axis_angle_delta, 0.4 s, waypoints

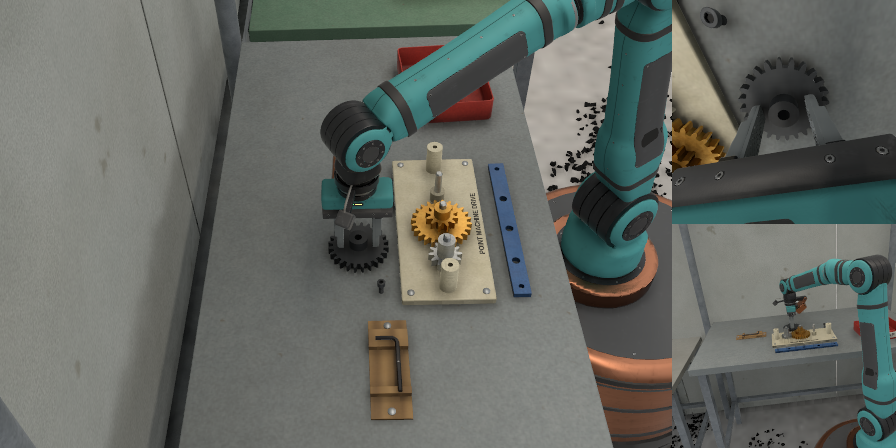R 575 362 29, 0 0 -100, 99 13 0, 48. Camera 469 1198 971, 11 -67 -73, -99 -13 -4

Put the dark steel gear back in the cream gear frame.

position: 0.0 0.0 0.1; gripper: 2.2
